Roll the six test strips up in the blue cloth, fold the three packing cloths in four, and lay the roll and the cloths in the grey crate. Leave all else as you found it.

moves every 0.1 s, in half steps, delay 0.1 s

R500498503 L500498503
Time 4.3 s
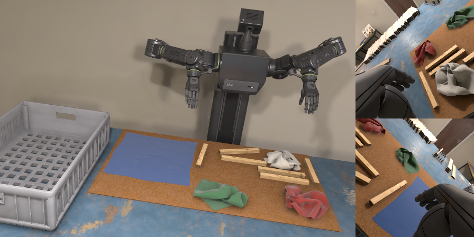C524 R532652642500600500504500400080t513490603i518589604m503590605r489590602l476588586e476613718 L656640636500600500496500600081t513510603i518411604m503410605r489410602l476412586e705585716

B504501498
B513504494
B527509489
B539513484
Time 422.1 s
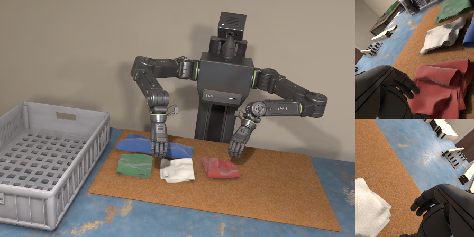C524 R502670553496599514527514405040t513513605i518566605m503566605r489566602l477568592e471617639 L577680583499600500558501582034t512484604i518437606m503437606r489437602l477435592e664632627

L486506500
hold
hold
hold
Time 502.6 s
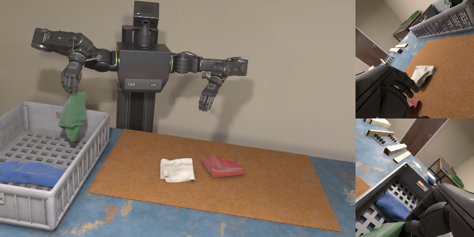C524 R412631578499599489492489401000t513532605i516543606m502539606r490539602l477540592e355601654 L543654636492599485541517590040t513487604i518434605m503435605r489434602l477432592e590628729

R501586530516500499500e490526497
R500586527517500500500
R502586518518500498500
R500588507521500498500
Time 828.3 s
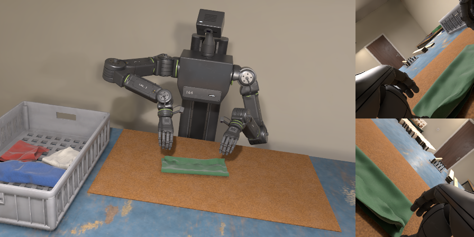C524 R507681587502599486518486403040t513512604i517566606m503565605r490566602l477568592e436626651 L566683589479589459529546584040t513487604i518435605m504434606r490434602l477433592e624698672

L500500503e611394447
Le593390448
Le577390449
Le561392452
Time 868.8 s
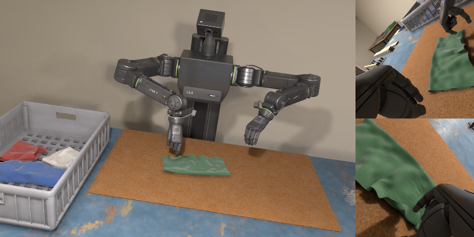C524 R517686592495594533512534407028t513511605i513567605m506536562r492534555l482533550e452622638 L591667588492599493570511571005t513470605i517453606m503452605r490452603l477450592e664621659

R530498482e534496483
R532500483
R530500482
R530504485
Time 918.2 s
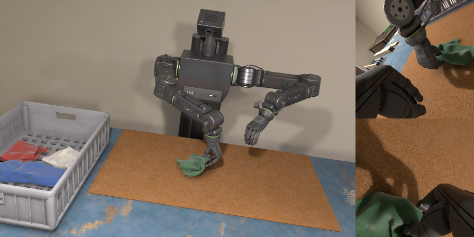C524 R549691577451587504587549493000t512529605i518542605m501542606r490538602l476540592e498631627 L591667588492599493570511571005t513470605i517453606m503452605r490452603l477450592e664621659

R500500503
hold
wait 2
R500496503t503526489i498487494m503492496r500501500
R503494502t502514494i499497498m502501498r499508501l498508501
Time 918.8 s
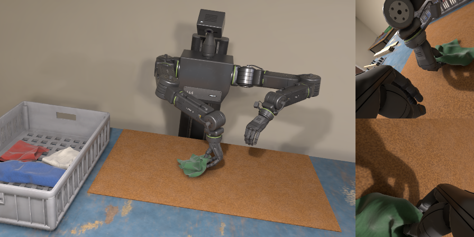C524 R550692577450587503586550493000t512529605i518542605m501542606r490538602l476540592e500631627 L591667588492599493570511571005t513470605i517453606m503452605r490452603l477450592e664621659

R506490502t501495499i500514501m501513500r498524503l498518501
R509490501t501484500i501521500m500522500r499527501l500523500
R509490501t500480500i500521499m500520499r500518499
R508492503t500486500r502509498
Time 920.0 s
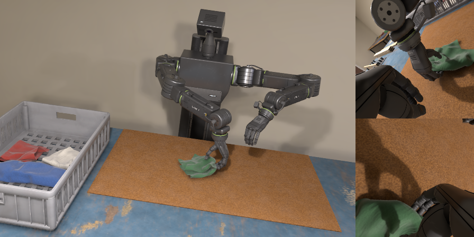C524 R556689577450587503586550493040t513513605i518566605m503566605r490566602l477568592e506631628 L591667588492599493570511571005t513470605i517453606m503452605r490452603l477450592e664621659

R527498500
R526498501
R526498501
R525498503
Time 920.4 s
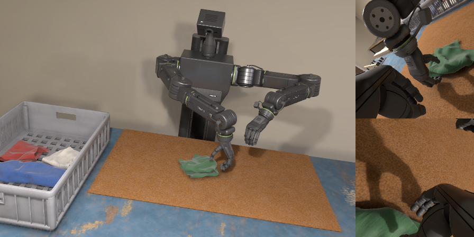C524 R561689576450587504586550493040t513513605i518566605m503566605r490566602l477568592e514632630 L591667588492599493570511571005t513470605i517453606m503452605r490452603l477450592e664621659

R518498503
hold
hold
hold
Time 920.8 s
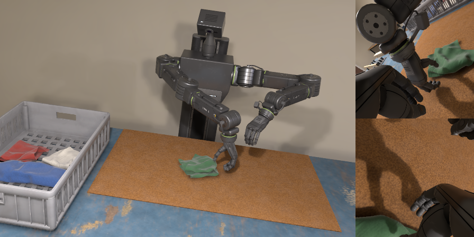C524 R564689576450587503586550493040t513513605i518566605m503566605r490566602l477568592e521633633 L591667588492599493570511571005t513470605i517453606m503452605r490452603l477450592e664621659

hold
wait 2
R495498507
hold
R495498507
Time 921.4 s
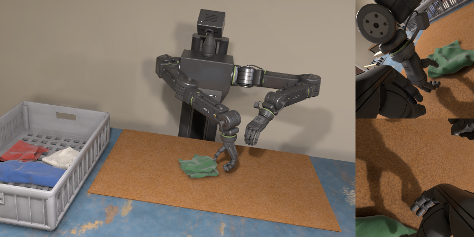C524 R564689576450587503586550493040t513513605i518566605m503566605r490566602l477568592e521633633 L591667588492599493570511571005t513470605i517453606m503452605r490452603l477450592e664621659

hold
hold
hold
R497486505500502497500
R497472505500502493500
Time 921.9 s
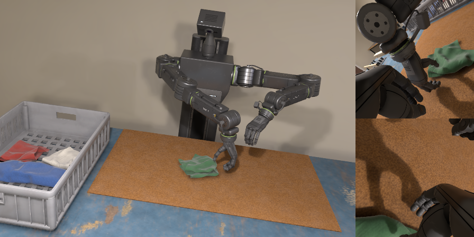C524 R564689576450587503586550493040t513513605i518566605m503566605r490566602l477568592e520633632 L591667588492599493570511571005t513470605i517453606m503452605r490452603l477450592e664621659

R493450507498506486500
R485436511497512480500
R466436520495520479500e384454474
R450444529495528479500e367452484
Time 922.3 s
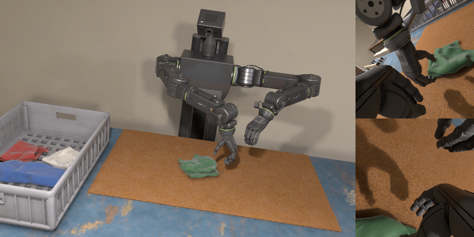C524 R563681577457590504590543488040t513513605i518566605m503566605r490566602l477568592e511629629 L591667588492599493570511571005t513470605i517453606m503452605r490452603l477450592e664621659

R439458538494532481500
R434468541494534481500
R431472542496536482500
R431474542496536482500
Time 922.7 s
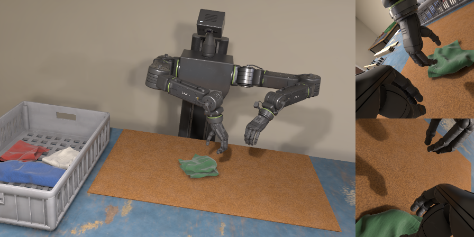C524 R554674583469595506590532470040t513513605i518566605m503566605r490566602l477568592e488621627 L591667588492599493570511571005t513470605i517453606m503452605r490452603l477450592e664621659

R431474542496536482500
R431476542494536484500
R429476541494536484500
R429478538494536484500e408480543
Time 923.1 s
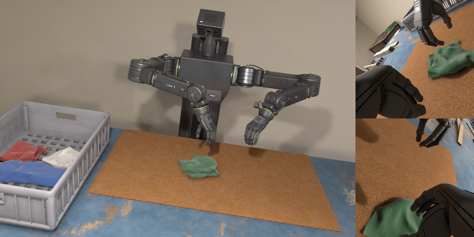C524 R543670590480598508584521450040t513513605i518566605m503566605r490566602l477568592e468617632 L591667588492599493570511571005t513470605i517453606m503452605r490452603l477450592e664621659

R427484537493536485500
R429490535492534487500
R428498532491534489500
R429502528491534489500
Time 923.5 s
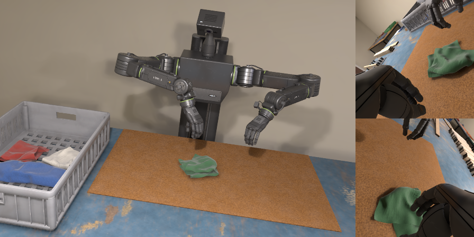C524 R531667596491599506573511433040t513513605i518566605m503566605r490566602l477568592e452614640 L591667588492599493570511571005t513470605i517453606m503452605r490452603l477450592e664621659

R434506524491534491500
R438506522493530493500
R449506520495526494500
R457504516495522494500
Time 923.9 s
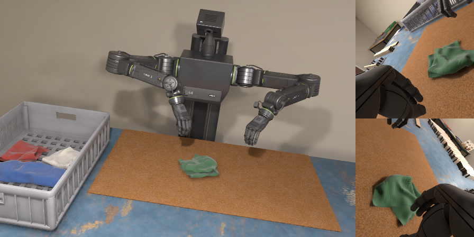C524 R520668600497600502559503419040t513513605i518566605m503566605r490566602l477568592e440616648 L591667588492599493570511571005t513470605i517453606m503452605r490452603l477450592e664621659

R466504513495516497500
R476502510497512498500
hold
hold
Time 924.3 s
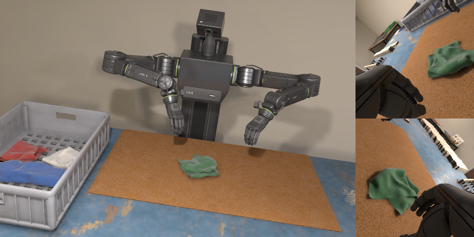C524 R514669601500600500551500414040t513513605i518566605m503566605r490566602l477568592e434618654 L591667588492599493570511571005t513470605i517453606m503452605r490452603l477450592e664621659

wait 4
R500500500
hold
hold
hold
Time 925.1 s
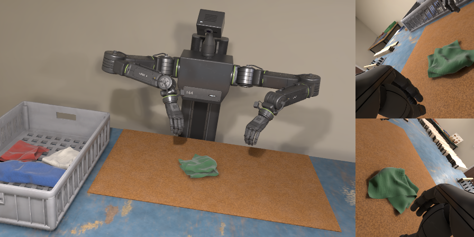C524 R514669601500600500551500414040t513513605i518566605m503566605r490566602l477568592e434618654 L591667588492599493570511571005t513470605i517453606m503452605r490452603l477450592e664621659

B500499500
B499491500
B499477500
B498461501
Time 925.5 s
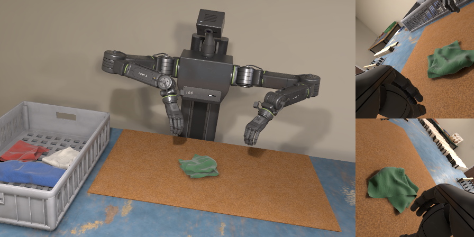C524 R513669601499600500551500414040t513513605i518566605m503566605r490566602l477568592e433618654 L590667588492599493570511571005t513470605i517453606m503452605r490452603l477450592e663621660

B497449501
B496443501
B496443500
B497450501
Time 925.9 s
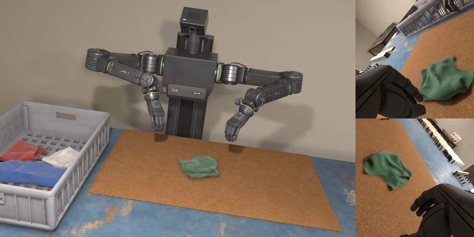C524 R491669605500600500551500414040t513513605i518566605m503566605r490566602l477568592e414618657 L568666591493599493570511571005t513470605i517453606m503452605r490452603l477450592e644621662

R507498500 B498461501
B499477500
hold
hold
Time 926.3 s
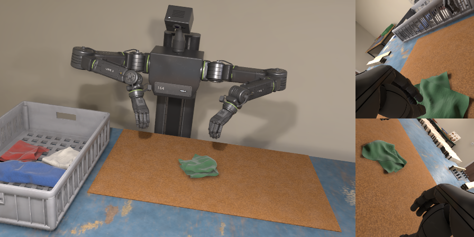C524 R477669607500600500551500414040t513513605i518566605m503566605r490566602l477568592e398618659 L554666593493599493570510571005t513470605i517453606m503452605r490452603l477450592e628621665

hold
hold
hold
hold
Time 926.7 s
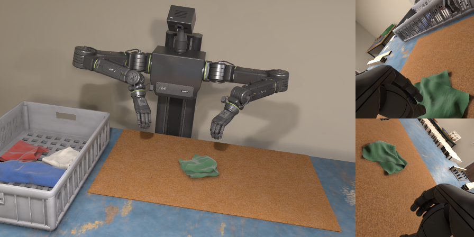C524 R479669606500600500551500414040t513513605i518566605m503566605r490566602l477568592e398618659 L556667593492599493569511571005t513470605i517453606m503452605r490452603l477450592e628621665

hold
hold
L497504505497494500500t500501500i500498500m500499500r500499500l500499500
L491510509496486502500t500506500i500493500m500493500r500493500l500493500
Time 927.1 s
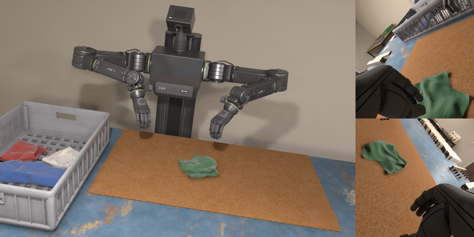C524 R479669606500600500551500414040t513513605i518566605m503566605r490566602l477568592e398618659 L555667593492599493569511571005t513470605i517453606m503452605r490452603l477450592e628621665

L482516514493476503500t500512500i500487500m500488500r500490500l499488500
L478522517490470503500t500512500i500488500m500488500l500489500
L475524519489466505500r500492500l501493500
L475526519489464505500m500497500l501497500
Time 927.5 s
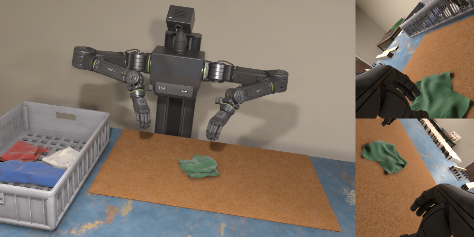C524 R478669606500600500551500414040t513513605i518566605m503566605r490566602l477568592e398618659 L553670595492599487559515580028t512481605i517440606m503440605r489442603l476438592e628622665

L475526519489464505500
L475526519489464505500
L475524519488464506500
L475524519488464506500
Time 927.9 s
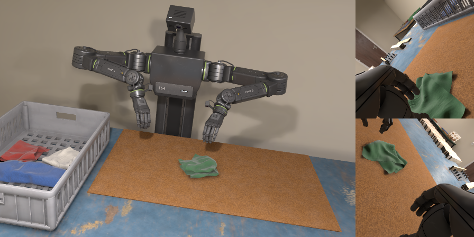C524 R478669606500600500551500414040t513513605i518566605m503566605r490566602l477568592e398618659 L549675598493598480540521589032t512483605i517439606m503438605r489438603l477437592e627624663

L475526519487464505500
L473528518488464504500e463512445
L473534518489466505500
L474540516489470505500
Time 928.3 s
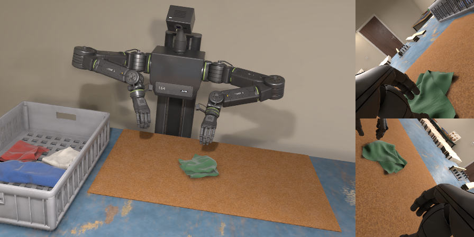C524 R478669606500600500551500414040t513513605i518566605m503566605r490566602l477568592e398618659 L544679600496596472520529594032t512483605i517439606m503438605r489438603l477437592e623627656

L479544512493478503500
L485542507496488502500
L492536504
L495528504
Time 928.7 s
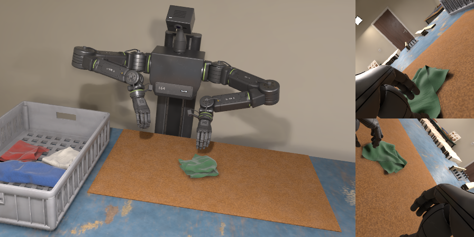C524 R478669606500600500551500414040t513513605i518566605m503566605r490566602l477568592e398618659 L541687602497595468507533594032t512483605i517439606m503438605r489438603l477437592e617631648

hold
hold
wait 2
L499506502500502500500
L496512502
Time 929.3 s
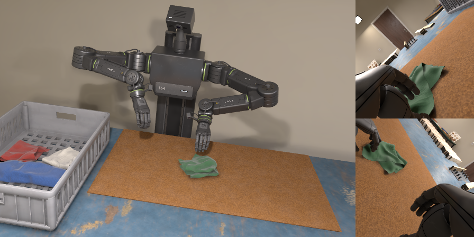C524 R478669606500600500551500414040t513513605i518566605m503566605r490566602l477568592e398618659 L540689602497595468507533594032t512483605i517439606m503438605r489438603l477437592e616633647

L493518503500504500500
L490518503500504500500
L490518503500504500500
L493514503500504500500
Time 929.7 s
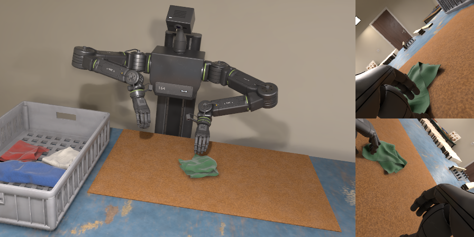C524 R478669606500600500551500414040t513513605i518566605m503566605r490566602l477568592e398618659 L540692602497595468509532594032t512483605i517439606m503438605r489438603l477437592e615635647

hold
hold
Lt501501500
hold
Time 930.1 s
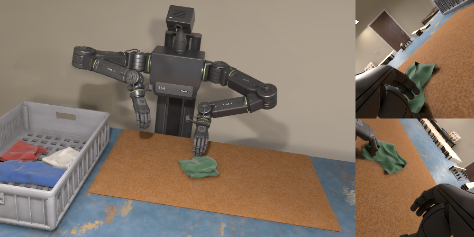C524 R478669606500600500551500414040t513513605i518566605m503566605r490566602l477568592e398618659 L539694602496595468511532594031t512482605i517439606m503438605r489438603l477437592e615636646

hold
L500502497t501501500
L500502493
L501502488
L502502487
L502502487e496492495
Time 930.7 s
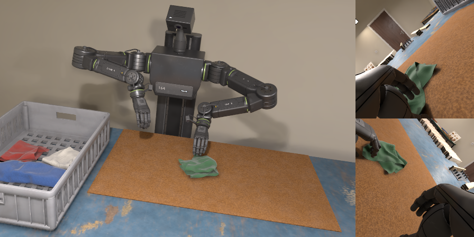C524 R478669607500600500551500414040t513513605i518566605m503566605r490566602l477568592e398618659 L539693601496595468511532594033t513484605i517439606m503438605r489438603l477437592e615636646

L502504487t501499499
L503504485
L502502487
L501502491
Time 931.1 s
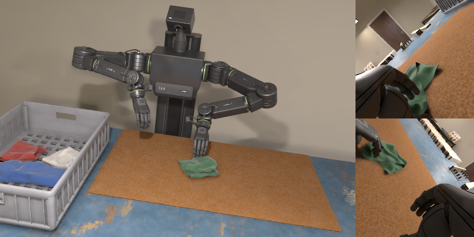C524 R478669606500600500551500414040t513513605i518566605m503566605r490566602l477568592e398618659 L539694599496595468511532594032t514484604i517439606m503438605r489438603l477437592e614635646

Lt499499501
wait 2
Lt499499500
Lt499497500i500504500m500503500r500504500l500502500
L503502500504500498500t499495500i500506500m500505500r500506500l500504500
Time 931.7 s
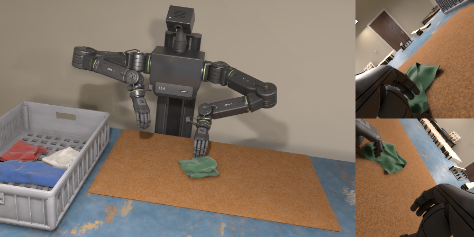C524 R478669607500600500551500414040t513513605i518566605m503566605r490566602l477568592e398618659 L539694598496595468511532594032t514483604i517439606m503438605r489438603l477437592e614634646

L502502501511500498500i500506500m500505500r500506500l500505500
L502502501514500498500t499496500i500506500m500505500r500506500l500505500
L502502501516500499500t499496500i500506500m500505500r500506500l500505500
L502502501516500499500t499496500i500506500m500505500r500506500l500505500
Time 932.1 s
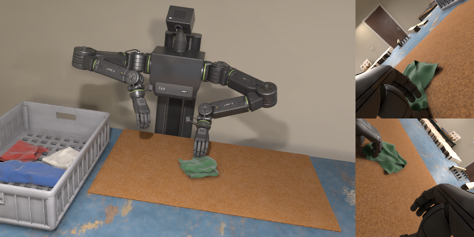C524 R478669606500600500551500414040t513513605i518566605m503566605r490566602l477568592e398618659 L539694598497597474511526596020t513478604i517446606m503445605r489446603l477442592e614633645

L500502503518500498500t500496500i500506500m500505500r500506499l500505500
L500502503517500497500t500496500i500506500m500505500r500506499l500505500
L500502500517500497500t500496500i500507500m500505500r500506500l500506500
L500502503517500497500t499495500i500507499m500506500r500505500l500506500
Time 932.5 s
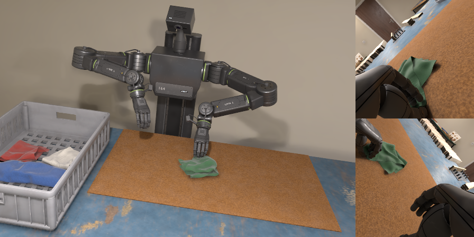C524 R478669606500600500551500414040t513513605i518566605m503566605r490566602l477568592e398618659 L539695598498599484511516598008t513473605i517453606m503451606r489453602l477449592e614632645

L500502503516500499500t499495500i500507498m500506500r500505500l500506500
L502502504513500499500t500495500m500506500r500505500l500506500
Lt500494500m500506500r500505500l500506500
L502502504t500494499m500505499r500503500l501505500
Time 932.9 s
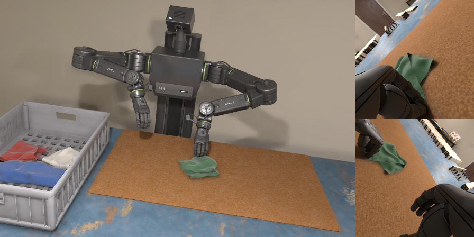C524 R478669606500600500551500414040t513513605i518566605m503566605r490566602l477568592e398618659 L539695599499600493511507599000t513469605i517460605m503458606r489460602l476456592e613630644

L501502506t500493499
L503502507t500492499i500503499
hold
Li500501500
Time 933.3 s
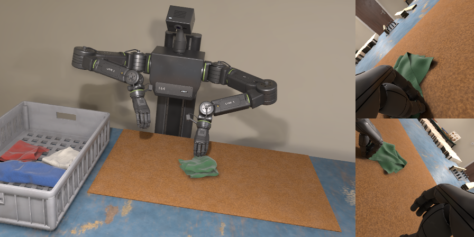C524 R478669606500600500551500414040t513513605i518566605m503566605r490566602l477568592e398618659 L540695599499600493512507599000t513466606i518458605m503460606r489462602l477460592e613630644

Lt500491497i499504499m500503499
L500502503t500490496i499506498
Lm501503499
hold
Lt501491497
Lm500502499
